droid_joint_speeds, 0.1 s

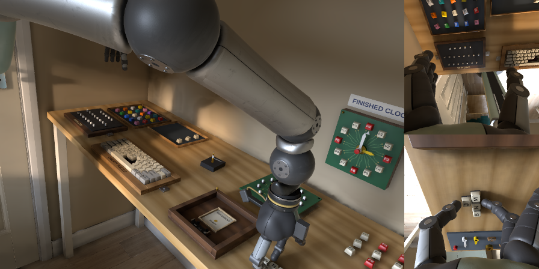R joints 85 62 -116 72 -58 6 89, 519 -532 849, 3 0 -100, 97 24 3, 37, tips 0 -28 145, 23 102 129, 0 26 146, -23 99 132. L joints -37 138 27 117 -55 24 -120, 476 320 1083, 0 0 -100, 0 -100 0, 126, tips 0 76 145, 23 -74 147, 0 -74 147, -23 -74 147. Torso joints 810. Base. Camera 103 -835 1317, 53 76 -39, 84 -53 12

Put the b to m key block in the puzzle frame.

[0.00, 0.00, 0.00, -0.01, 0.01, 0.01, -0.01, 0.75, 0.000, -0.025, 0.000, 0.000, 0.000, 0.000, 0.000, 0.019, 0.000, 0.000, 0.000, 0.000, 0.00, 0.00, 0.00, 0.00, 0.00, 0.00, 0.00, 0.00, 0.000, 0.000, 0.000, 0.000, 0.000, 0.000, 0.000, 0.000, 0.000, 0.000, 0.000, 0.000, 0.000, 0.000, 0.000, 0.00]
